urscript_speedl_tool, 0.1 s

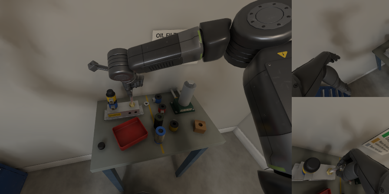R -58 365 400, 0 100 0, 20 0 98, 4, tips 13 32 125, 18 58 127, 7 45 63, -10 43 55, -22 42 51. L -447 117 242, 0 100 0, 21 0 -98, 96, tips 15 12 123, 21 -106 124, 4 -106 125, -13 -107 122, -28 -104 102. Base. Head -12 38. Camera 1306, 2 70 71, 100 -3 0

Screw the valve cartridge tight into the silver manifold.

speedl(in_tool([-0.002, -0.005, -0.002, -0.01, 0.02, -2.05]), a=5) # right
rq_move(237) # right
set_thumb([0.011, 0.032, 0.000]) # right
set_index([-0.013, -0.014, -0.006]) # right
set_middle([0.000, 0.000, 0.053]) # right
set_ring([0.002, -0.010, 0.053]) # right
set_little([0.000, -0.001, 0.038]) # right
speedl(in_tool([0.000, 0.000, 0.000, 0.00, 0.00, 0.00]), a=5) # left
rq_move(0) # left
set_thumb([0.000, 0.000, 0.000]) # left
set_index([0.000, 0.000, 0.000]) # left
set_middle([0.000, 0.000, 0.000]) # left
set_ring([0.000, 0.000, 0.000]) # left
set_little([0.000, 0.000, 0.000]) # left
set_base([0.000, 0.000, 0.00])
set_head([0.00, 0.00])
